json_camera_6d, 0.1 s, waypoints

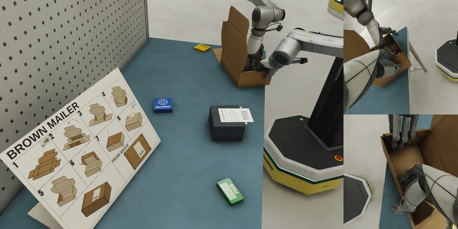R 431 -267 1348, 37 41 83, -59 80 -13, 72, tips 11 5 134, 24 92 136, 6 94 135, -11 95 131. L 420 -140 1191, 0 77 64, 12 63 -76, 4, tips 26 -85 118, 30 -106 132, 6 -104 141, -18 -102 134. Base. Camera 1540, 0 -77 -63
{"right": {"position": [0.431, -0.267, 1.348], "rotation": [0.715, 0.442, -0.542, -0.590, 0.797, -0.129], "gripper": 0.072, "thumb": [0.011, 0.005, 0.134], "index": [0.024, 0.092, 0.136], "middle": [0.006, 0.094, 0.135], "ring": [-0.011, 0.095, 0.131]}, "left": {"position": [0.420, -0.140, 1.191], "rotation": [0.993, -0.077, 0.093, 0.120, 0.633, -0.765], "gripper": 0.004, "thumb": [0.026, -0.085, 0.118], "index": [0.030, -0.106, 0.132], "middle": [0.006, -0.104, 0.141], "ring": [-0.018, -0.102, 0.134]}, "base": [0.000, 0.000, 0.000]}

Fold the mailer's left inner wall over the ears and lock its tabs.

{"right": {"position": [0.429, -0.257, 1.356], "rotation": [0.715, 0.441, -0.543, -0.572, 0.815, -0.091], "gripper": 0.061, "thumb": [0.012, 0.011, 0.134], "index": [0.025, 0.087, 0.135], "middle": [0.006, 0.087, 0.135], "ring": [-0.011, 0.088, 0.131]}, "left": {"position": [0.420, -0.131, 1.194], "rotation": [0.991, -0.082, 0.101, 0.130, 0.613, -0.779], "gripper": 0.000, "thumb": [0.028, -0.094, 0.110], "index": [0.028, -0.097, 0.133], "middle": [0.006, -0.095, 0.141], "ring": [-0.017, -0.094, 0.135]}, "base": [0.000, -0.001, 0.000]}
